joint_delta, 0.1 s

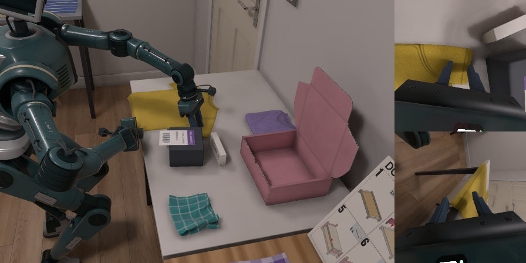R joints 77 75 -109 130 -56 18 -161, 342 -118 -1, 20 84 -50, 1 51 86, 56. L joints 89 -20 -96 36 89 -69 21, 567 -173 22, 23 -19 -95, -59 -81 1, 36. Torso joints 252. Base. Camera 294 -1206 830, 20 76 -61, 97 -23 3

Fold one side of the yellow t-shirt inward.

R510487489503476487529500 L494488500475500503487500 B500500500
